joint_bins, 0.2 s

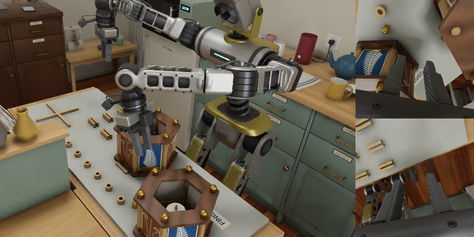R joints 120 77 -98 110 -76 107 45, 364 -365 231, 0 0 -100, -18 -98 0, 34. L joints 103 10 -105 57 -80 101 -32, 542 123 164, -8 27 -96, -97 -24 1, 28. Torso joints 416. Base. Camera 1009 726 735, -60 -61 -52, -75 66 8

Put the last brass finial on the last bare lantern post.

128 128 128 128 128 128 128 78 112 113 116 92 111 116 82 64 128 128 128 128
